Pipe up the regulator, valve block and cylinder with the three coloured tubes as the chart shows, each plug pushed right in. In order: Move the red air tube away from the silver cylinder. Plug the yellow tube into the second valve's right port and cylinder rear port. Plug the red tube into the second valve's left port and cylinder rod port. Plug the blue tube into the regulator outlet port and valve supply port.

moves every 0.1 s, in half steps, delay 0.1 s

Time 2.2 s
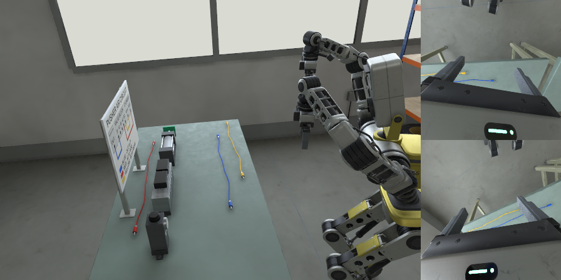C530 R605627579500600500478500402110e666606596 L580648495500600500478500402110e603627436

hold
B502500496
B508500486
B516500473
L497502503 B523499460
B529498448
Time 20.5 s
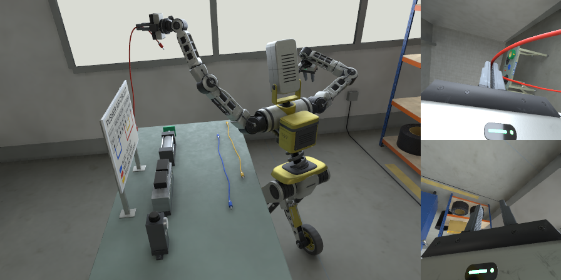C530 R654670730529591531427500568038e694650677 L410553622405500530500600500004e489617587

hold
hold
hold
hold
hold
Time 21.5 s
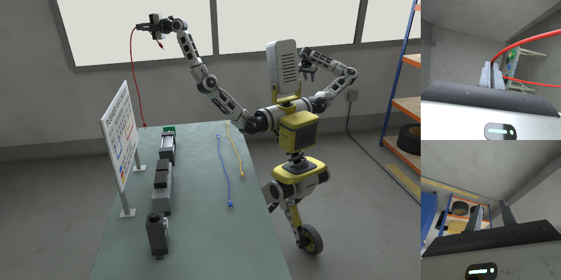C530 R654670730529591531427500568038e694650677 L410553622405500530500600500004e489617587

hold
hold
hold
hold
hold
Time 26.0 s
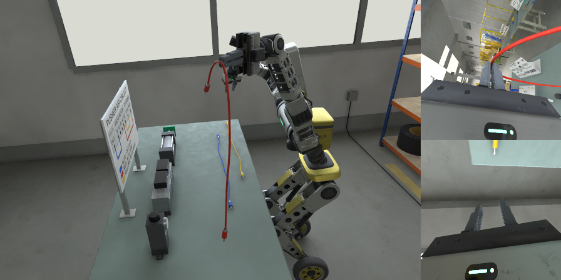C530 R519670704485591540406500466038e585649715 L505553437430500429501600500004e572617492

hold
hold
hold
hold
hold
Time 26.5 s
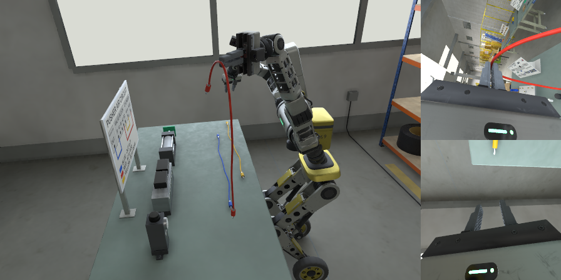C530 R519670704485591540406500466038e585649715 L505553437430500429500600500004e572617492

hold
hold
hold
hold
hold
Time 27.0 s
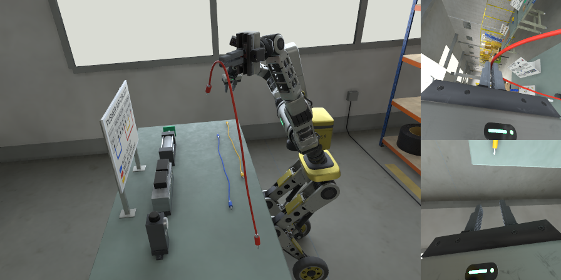C530 R519670704485591540406500466038e585649715 L505553437430500429500600500004e572617492

hold
hold
hold
hold
hold
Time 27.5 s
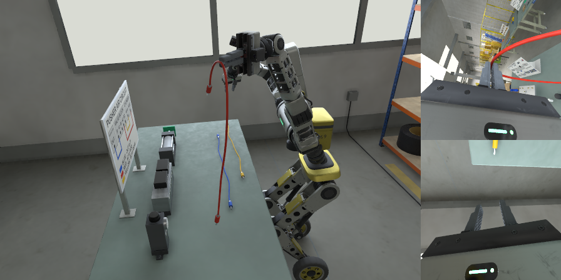C530 R519670704485591540406500466038e585649715 L505553437430500429500600500004e572617492

hold
hold
hold
hold
hold
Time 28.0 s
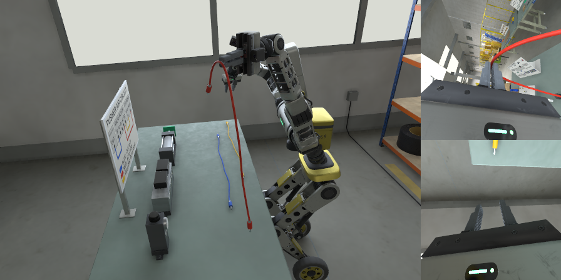C530 R519670704485591540406500466038e585649715 L505553437430500429500600500004e572617492

hold
hold
hold
hold
L472504538501516499500
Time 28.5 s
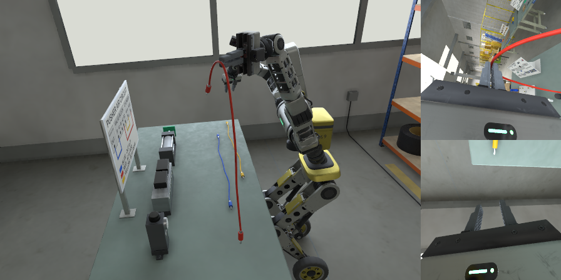C530 R519670704485591540406500466038e585649715 L505553437430500429500600500004e572617492

L446510578503530497500
L437516591502534496500
L440522589502536496500
L444540579503534497500
L451558571503528497500
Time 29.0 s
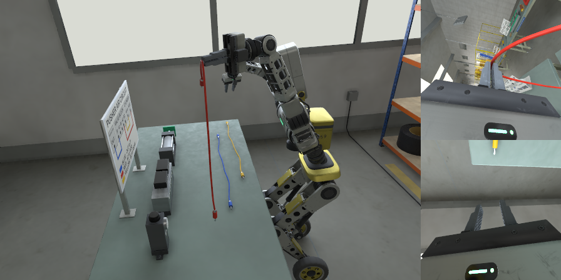C530 R519670704485591540406500466038e585649715 L491557458413503451503600501004e569620490

L461574556501522499500
L470582545500520497500
L476586540502516496500
L479586546503514492500
L481584560504512486500
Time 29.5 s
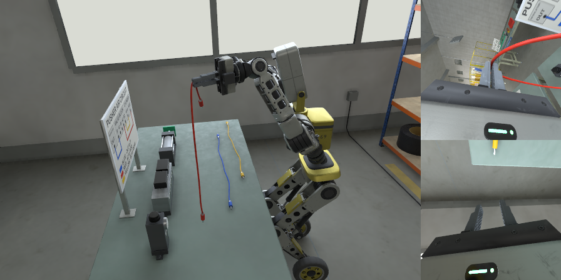C530 R519670704485591540406500466038e585649715 L481579472406506468506600502004e569635477

L485580570507512481500
L488576577508510476500
L491574583507510472500e490492509
L491572586506510471500e486486515
L492570585507510472500
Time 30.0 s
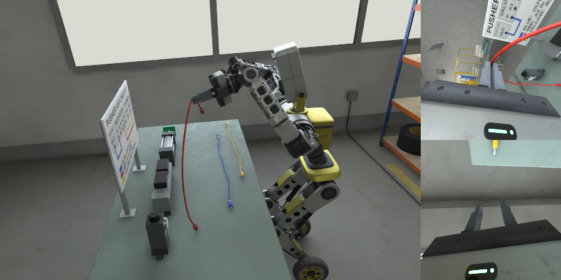C530 R519670704485591540406500466038e585649715 L478600493406528479527596506004e568639475

L492572585507510472500
L492572585506508471500
L494572586506508471500
L494572586504510472500
L494570583504510472500
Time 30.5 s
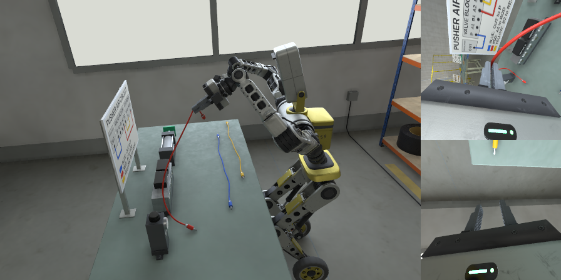C530 R519670704485591540406500466038e585649715 L476621517416553488552585508004e561636480

L495570582504510472500
L494570583503510470500e465490536
L494570583503508470500e464492540
L495572582503508470500e459498544
L497576578503506470500e458504546
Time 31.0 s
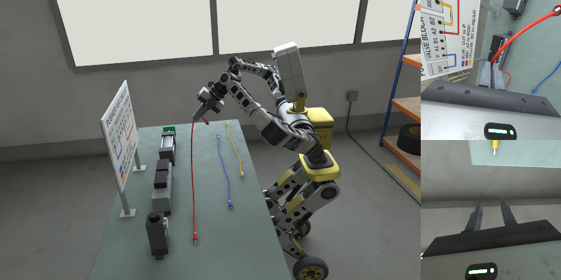C530 R519670704485591540406500466038e585649715 L474640540433574497574567505004e551634490

L496578573502504469500e458506549
L496580571502504469500
L496584568500502470500
L495586563500498470500
L495588561500498467500
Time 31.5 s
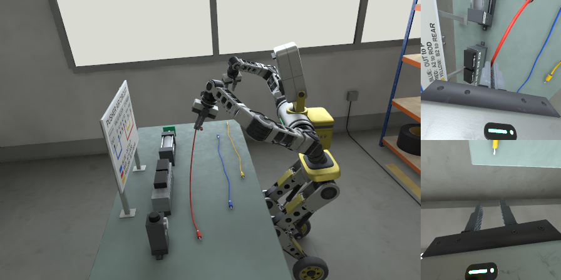C530 R519670704485591540406500466038e585649715 L473663560458591500591542503004e539637504

L497588559500498467500
L497588559502496469500
L497586559502496469500
L497588554502496469500
L497590545501498475500
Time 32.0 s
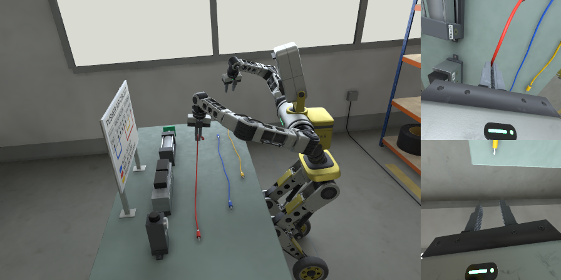C530 R519670704485591540406500466038e585649715 L472688576488599500599512507004e527646523

L497590524501498483500
L500586506500498492500
L500580494
L502574490
L500562492
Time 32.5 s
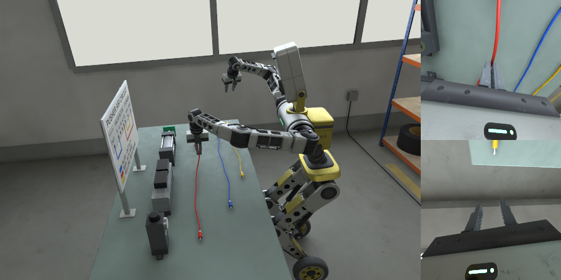C530 R519670704485591540406500466038e585649715 L472711580500600500600500509004e523659529

L500546497
L500530500
L500520500
hold
L500504500
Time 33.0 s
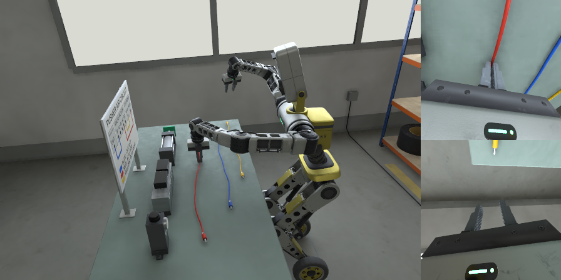C530 R520670704485591540406500466038e585649715 L472721579500600500600500508004e522665527

hold
hold
hold
L500500500
hold
hold
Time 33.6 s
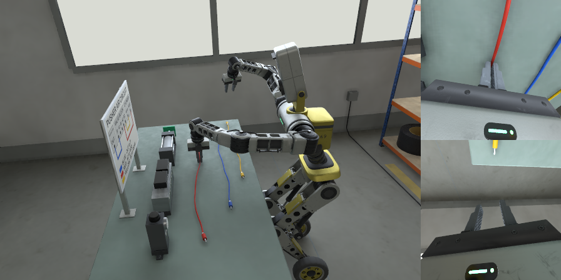C530 R519670704485591540406500466038e585649715 L472721579500600500600500509004e522665527

hold
L500502500500500500534
hold
hold
hold
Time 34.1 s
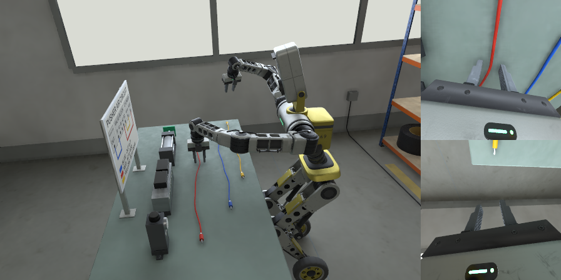C530 R519670704485591540406500466038e585649715 L472721579500600500600500508038e522665527

hold
hold
hold
L500496500
R498514494501502501500 L500484500
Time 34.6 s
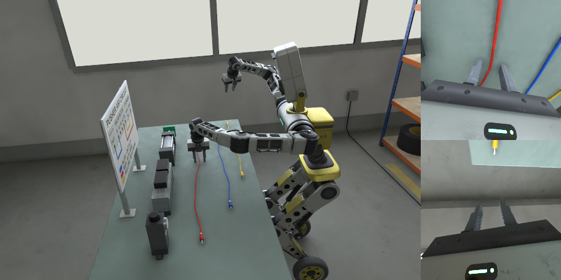C530 R519670704485591540406500466038e585649715 L472721579500600500600500508038e522665527

R490548482504510502500e483516502 L501460499
R485576471507516502500e466524501 L510448494497500500500
R482584468507516502500e465520499 L534450478490500498500
R484584466507516502500 L559462464482500498500
R482584465507516502500 L575478452477500499500
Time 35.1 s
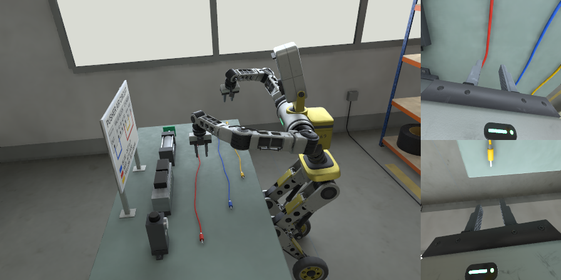C530 R516687698489588546403500477038e579653715 L477710576500600495600500508038e523659525

R482578468507516502500 L584492444476500497500
R487564474507514502500 L587496441475498496500
R491548481504510502500 L588496443472498496500e521470463
R494532487 L590496444472500496500e524456473
R496518493500502500500 L590496444472500496500e530444479
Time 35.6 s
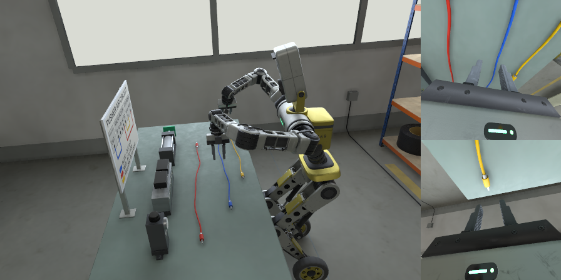C530 R512705691494585552401500489038e568651711 L500708561502596471600501509038e528652512

L590496444473498497500e531442486
R500502500 L584496447475498496500e530446489
R500502500500500500500 L571496456479498495500e523464493
L553496466483498496500
L534498478490500498500
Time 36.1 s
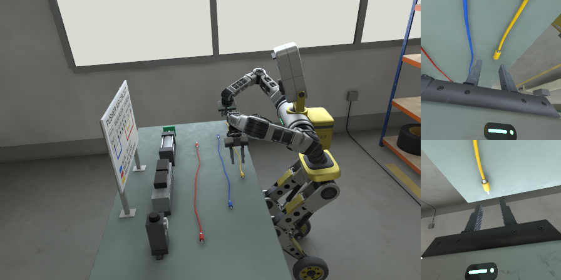C530 R512706690495585553401500490038e567651711 L522707548504587451600500509038e536638508

R500498500 L519500488496500498500
L509500495
L503500497497500500500
hold
hold
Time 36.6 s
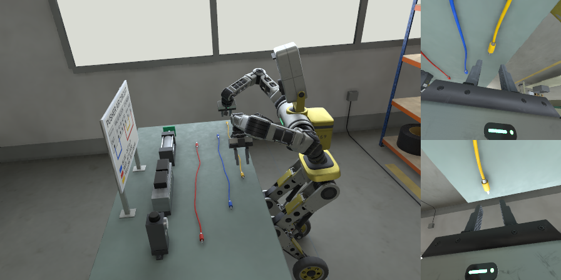C530 R512706690495585553401500490038e567651711 L526706545505585447600500509038e537637507

R503522497500502500500 L499522496
R506544498 L499542493
R506550498500502500500e492508500 L499548493
R506544498 L498544494500502500500
R503536497 L499538496
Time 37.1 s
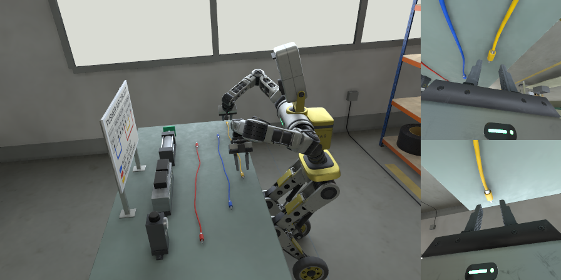C530 R513715689495585553400500491038e565653711 L526715544505585447600500509038e535641507

R500532500e494524502 L499532499
R500522500e494524502 L500522500
R500514500500502500500e496510501 L500512500
L500506500
hold
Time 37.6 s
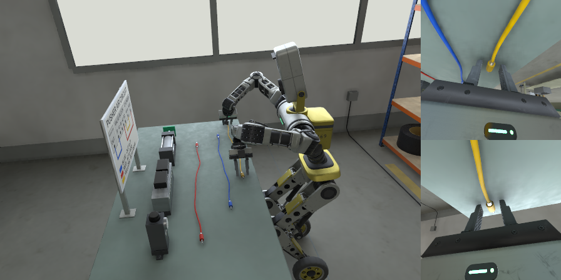C530 R513721689496585553400500492038e564657711 L526721543504585447600500508038e533644507

hold
R500502500500500500462 L500502500501500499462
hold
hold
hold
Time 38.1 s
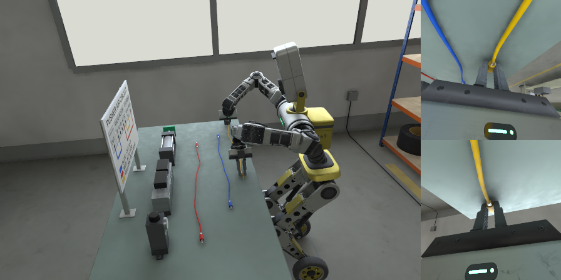C530 R513721689496585553400500492014e564657711 L525721543505585447600500508014e533645507

hold
hold
R487462482500490503500 L486462496500510500500
R471426461500480506500 L468426491500522503500
R462430445498474507500 L457432488501528504500
R457458439498470507500 L450460486501532504500e521480484
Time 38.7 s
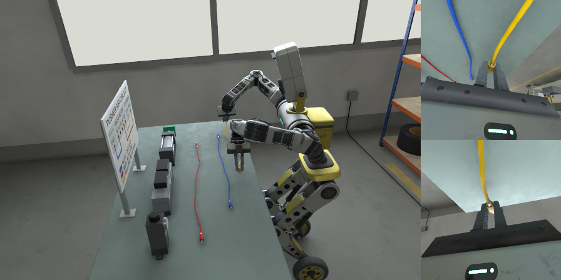C530 R509711683488585552402497482014e563654710 L521711542497585448600501497014e535641505

R451478433497466508500 L447478488498532504500
R449488428494464508500e468478470 L448486487500532506500
R448494426494464508500e468480470 L448492487501534504500
R448496426495464510500e469488471 L446494487502536506500
R449496428494464508500e470492473 L444494488502536506500
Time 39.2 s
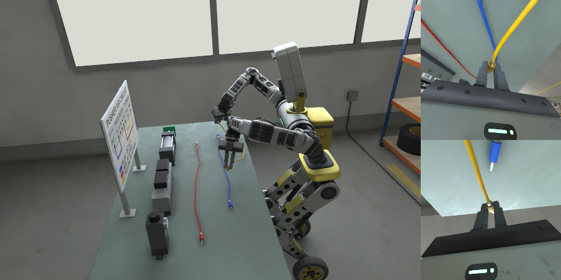C530 R495706664466585541413489452014e554647702 L506706538478585452594505466014e540639500

R450494426494464508500 L445494490502536506500
R451494423494464508500 L445496490504536504500
R451496423493464507500 L447496488503536503500
R452496425491464505500 L447496488503534503500
R452494425491464508500 L445496490504534504500
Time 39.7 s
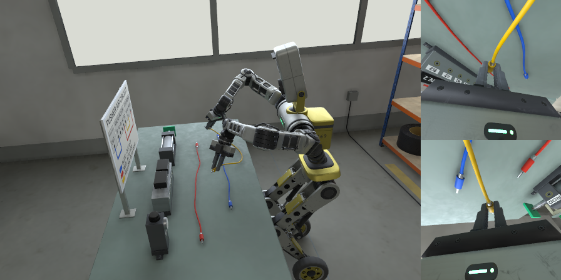C530 R482705643450584521436480426014e545646694 L491705535460585465577510436014e543642492

R452494425491464508500 L445496490504536504500
R453494424491464505500e476504470 L448494490504536504500
R453494424491464505500e475504469 L450494491504536504500
R453494424491464505500e473512470 L448494493505536503500
R453496424490464504500e473516470 L447494491504536502500
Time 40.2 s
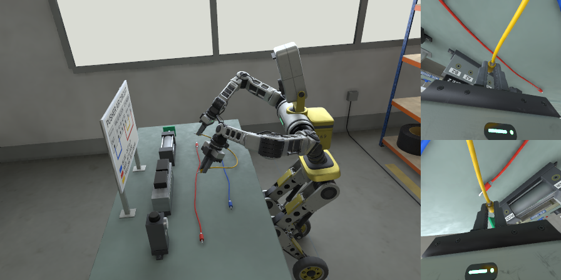C530 R468703622442582496466471411014e538647686 L476704533448584484551515415014e547647485

R455496422490464504500e474518467 L448496490504536502500
R456494424489464502500 L450494491505536503500
R459494427490466501500 L452496492505536503500
R465496437491472502500 L459496493504530502500
R472496450493478501500 L468496494501524501500
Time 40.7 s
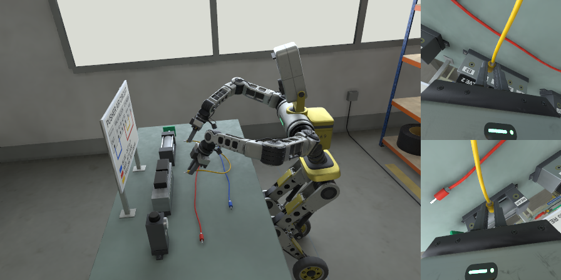C530 R456702601447579470497463407014e530653676 L462702530445584506519520404014e548652481

R482496468496484501500 L479496497501516501500
R490498480496490501500 L487498498501510501500
R495500491
R497500497500498500500 L499500499500502500500
L500500500
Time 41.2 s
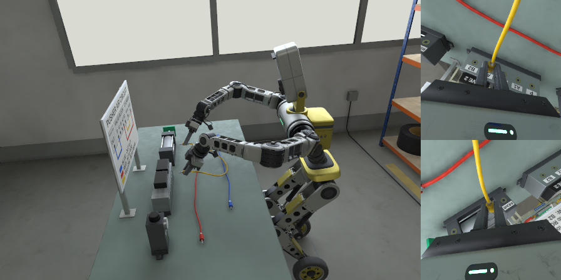C530 R453702594450577461507459409014e527657670 L458702529446583513508521403014e547654481

hold
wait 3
R496508469500502500500 L488508529
R489518440 L477518555500502497500e464492540
R485528441500502500500 L473528551
R487530458500502500500 L479528537500502500500
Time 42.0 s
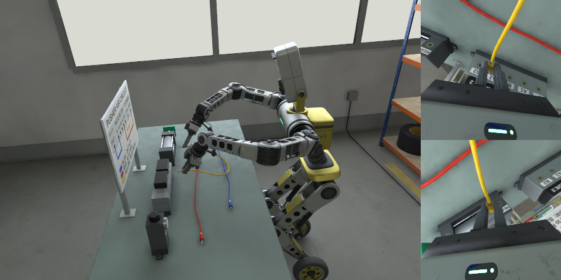C530 R452704587450578462507460409014e525658664 L455704535447583514507521402014e543653486

R490526474 L486524523
R492518485 L489518512
R489508494 L488510505
R485504498 L484502501
R483500499 L483498499
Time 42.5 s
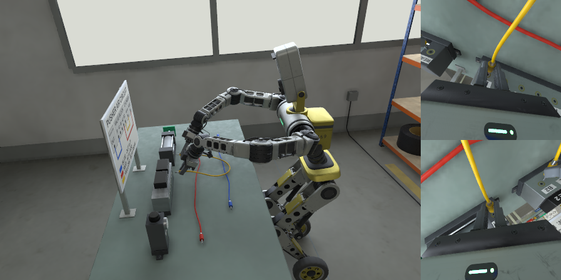C530 R448710581449578462506460409014e523661656 L451710541447584514507521402014e538655491

R486498499 L486500499
R486498499 L486500499
R486500499 L486500499
hold
R497500500
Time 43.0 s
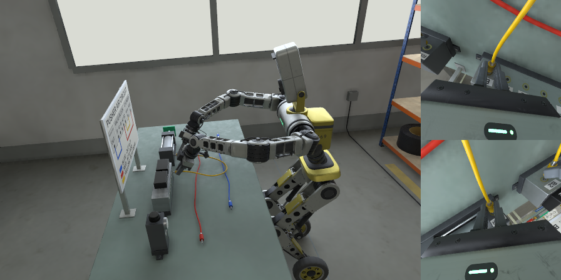C530 R444710580450578462506460409014e522663653 L447709541447584514507521402014e536656494

R497500500
hold
L497500500
R492500500 L492500500
R483500499 L485500498
R480500499 L480500499
R480500499 L480502499
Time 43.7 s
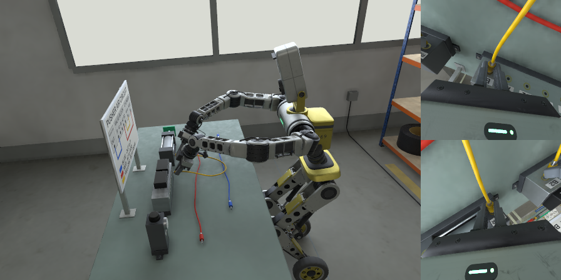C530 R443710580450578462506460409014e522664651 L446709541447584514506521402014e535657495

R477500499 L479502497
R475502499 L476502497
hold
L483502499
hold
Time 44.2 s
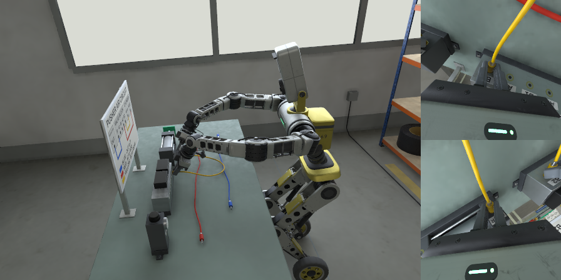C530 R441709580451579463506460409014e522665648 L444709541448584514507520402014e534658497

hold
R494502500 L494502500
R506502500 L506502500
hold
R506500500 L506502500
hold
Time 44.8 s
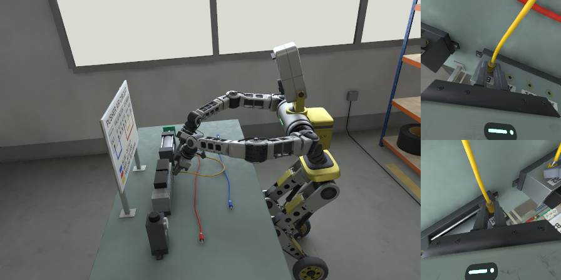C530 R441710580449577462506459409014e521664651 L444709541446583514506521402014e534657495

hold
R503500500500500497524 L501500501499500499524
R500500500 L500500500
R499498501500500500500 L497498500
hold
R501496501 L503496500
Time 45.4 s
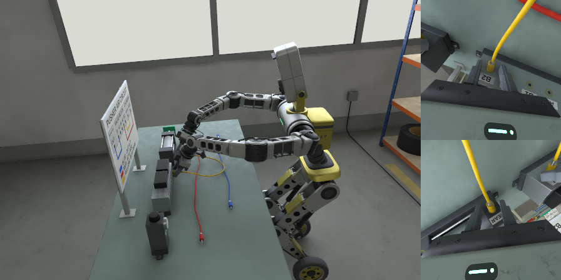C530 R441709580450578462506459409038e522664650 L443709541447583514507520402038e534657496

R507490505 L509490498
R519474515500502500500 L520472493
R530460524503506500500 L531456486500496500500
R529464533506516500500e514450531 L533458474500490500500
R523480535507528499500e513454518 L528474456499482499500
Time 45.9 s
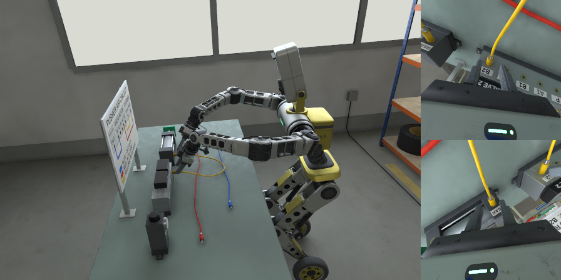C530 R446703584448578465502461408038e523660656 L448702539446583513509520402038e537654492

R516492534509530498500e511466506 L522490440496474498500
R512498529507528496500 L520498432496466498500
R510500526506528498500 L520504426496464498500e522488480
R510502526509528498500 L519504425496464498500e524486482
R511504528509530498500 L520506426495464497500
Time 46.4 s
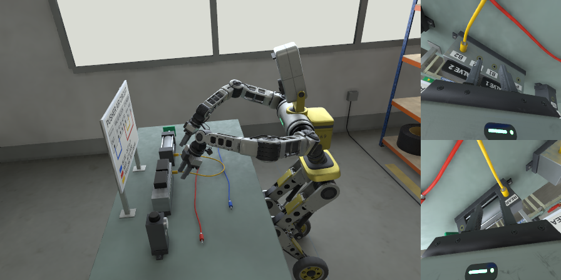C530 R450701593442581486476467409038e526651658 L455700521446584494536517408038e544650486

R512506529509532495500 L521508428495464497500
R512504532509534495500 L521506428495464497500
R514504531509534495500 L520506426495464497500
R514506531509534495500 L521506428497464497500
R514506531509536495500 L521506428497464497500
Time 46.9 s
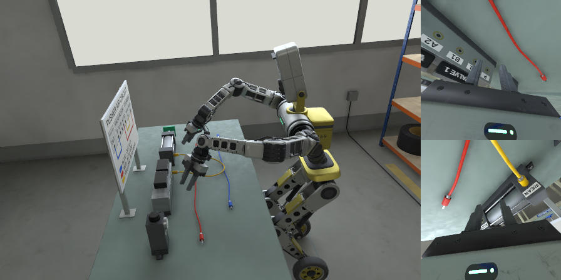C530 R453703601446583511447476419038e526647653 L460702500454585473566512426038e549650482

R517504528507536493500 L521506428496466496500
R517504531507534493500 L523506429496466496500
R517506531507534493500 L523504429496464496500
R515506529506534492500 L523504429496464496500
R517506528506534492500 L524506431497464497500
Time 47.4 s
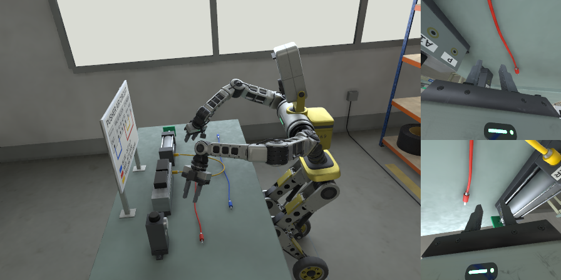C530 R458704610458585533422485440038e526646647 L467703480469585457587507452038e551651479

R517506528506536492500 L524508431497464497500
R518506527505536493500 L524506431498464494500
R518506527505534493500 L524506431498464494500
R518504527505534490500 L524506433499466496500
R518504527503534492500 L522506435499466496500
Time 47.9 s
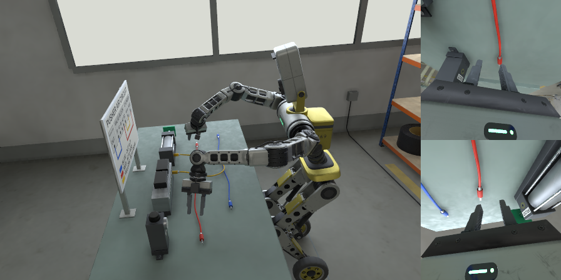C530 R463705617478585548405494468038e525649642 L473705461489585448599503484038e550653479

R516504524502528493500 L520504445499470496500
R512504516502522493500 L517502458497478497500
R508502509502516496500 L510502472499486499500
R505502506501510499500 L505502482500490500500
R502500506501504499500 L503500492
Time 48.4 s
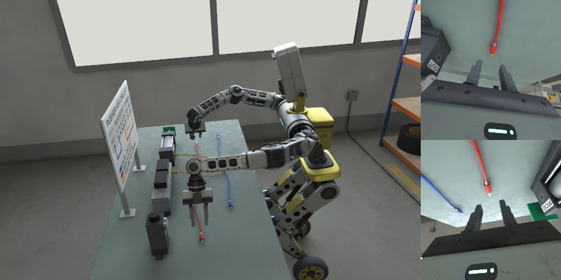C530 R466706622494585553400499490038e524653639 L478706449503585447600500506038e548655480

L500500497
hold
hold
hold
R500522500500502500500 L501522499499496499500
R501544501500506500500 L502542496499494499500
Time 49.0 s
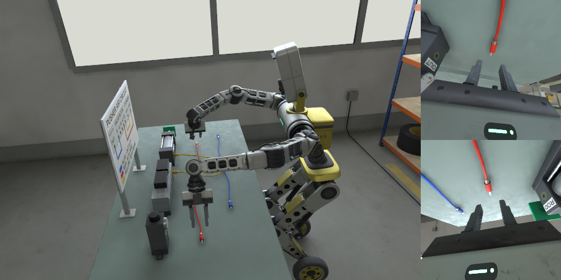C530 R466707623495585553400500491038e524653639 L478707448504585447600500508038e548656480

R499550501 L502548496500494500500
R500544500499504501500 L500544497500494500500
R501536501 L501538499
R500532503 L500530500
R500522500 L500520500
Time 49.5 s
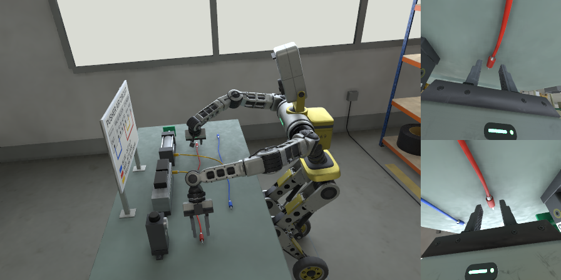C530 R466719623497585553400500495038e523659639 L478719447507584447599499513038e545661481

R500514500 L500512500
L500506500
hold
R500502500500500500462 L500502500500500500462
hold
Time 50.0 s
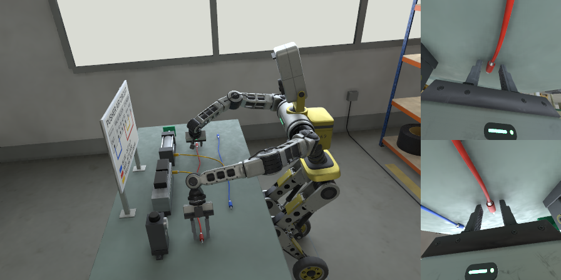C530 R466721623497585553400500495038e522661639 L478721447507584447599500513037e545662481

hold
hold
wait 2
R494464505500488500500 L495464512501508501500
R488432511500476503500 L490432525501518501500
R488436513498470504500 L493436528500520503500
